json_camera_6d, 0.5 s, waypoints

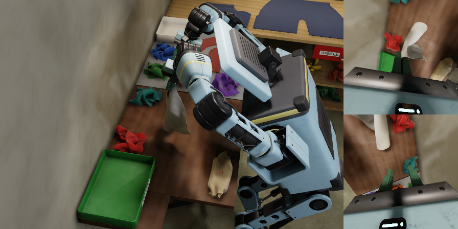R 32 -238 1851, -39 74 55, -91 -41 -9, 40. L -9 -110 1708, -34 55 76, 91 38 13, 2. Base. Camera 1387, 3 -75 -67
{"right": {"position": [0.032, -0.238, 1.851], "rotation": [-0.163, 0.535, -0.829, -0.907, -0.412, -0.087], "gripper": 0.040}, "left": {"position": [-0.009, -0.110, 1.708], "rotation": [0.220, -0.739, 0.637, 0.914, 0.384, 0.130], "gripper": 0.002}, "base": [0.000, 0.000, 0.000]}

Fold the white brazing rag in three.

{"right": {"position": [0.034, -0.236, 1.876], "rotation": [-0.093, 0.301, -0.949, -0.925, -0.380, -0.030], "gripper": 0.040}, "left": {"position": [-0.006, -0.120, 1.701], "rotation": [0.209, -0.724, 0.657, 0.921, 0.371, 0.116], "gripper": 0.000}, "base": [0.000, 0.000, 0.000]}
